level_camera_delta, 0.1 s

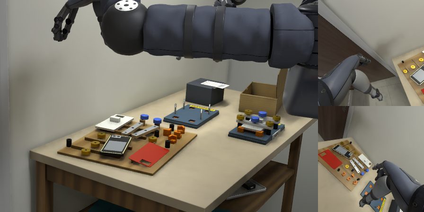R 137 319 1587, 4 100 -2, -98 4 19, 72, tips 15 -12 123, 15 105 124, 6 44 75, -10 40 66, -21 39 60. L -164 221 1255, 0 100 0, 95 0 -30, 96, tips 15 12 123, 21 -106 124, 4 -106 125, -13 -107 122, -28 -104 102. Base. Camera 578, 2 29 96, 100 -6 0

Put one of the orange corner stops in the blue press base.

R496519486499493498501t500500500i501500500m500500500r500500500l500500500 L500500500 B500500500
